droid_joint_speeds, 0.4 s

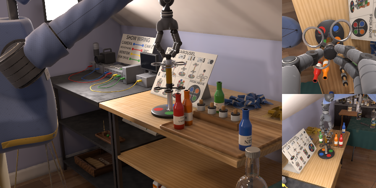R joints 123 -2 -106 80 -79 35 163, 749 212 312, -1 0 -100, 99 13 -1, 23, tips 0 -23 176, 15 22 178, -15 22 178. Torso joints 580. Base. Camera 169 -1652 663, 22 94 -27, 97 -24 -6

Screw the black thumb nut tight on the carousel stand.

[0.11, -0.02, -0.16, 0.05, 0.20, 0.13, -0.76, 0.82, 0.000, -0.025, 0.006, 0.000, 0.022, 0.004, 0.000, 0.021, 0.005, 0.001, 0.000, 0.000, 0.000]
